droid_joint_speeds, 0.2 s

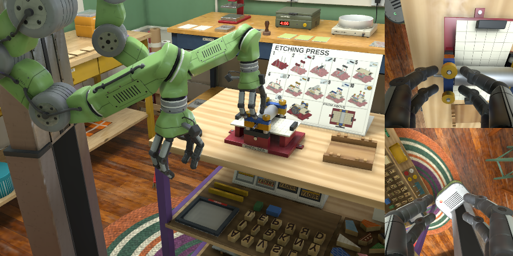R joints -3 -52 82 87 108 161 -118, 342 -192 196, 0 0 -100, -65 -76 0, 48, tips 18 -32 146, 18 32 147, -18 32 146, -18 -32 147. L joints 16 -13 50 75 133 136 6, 476 288 135, 12 -4 -99, 32 95 0, 35, tips 18 25 146, 18 -25 147, -18 -25 147, -18 25 146. Torso joints 824. Base. Camera 594 -1029 715, -22 87 -43, 97 23 -4

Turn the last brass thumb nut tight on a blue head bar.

[0.00, 0.00, 0.00, 0.01, 0.00, 0.00, 0.00, 0.62, 0.000, 0.000, 0.000, 0.000, 0.000, 0.000, 0.000, 0.000, 0.000, 0.000, 0.000, 0.000, -0.05, 0.14, -0.34, 0.30, -0.29, 0.07, 2.06, 0.72, 0.000, 0.000, 0.000, 0.000, 0.000, 0.000, 0.000, 0.000, 0.000, 0.000, 0.000, 0.000, 0.000, 0.000, 0.000, 0.00]
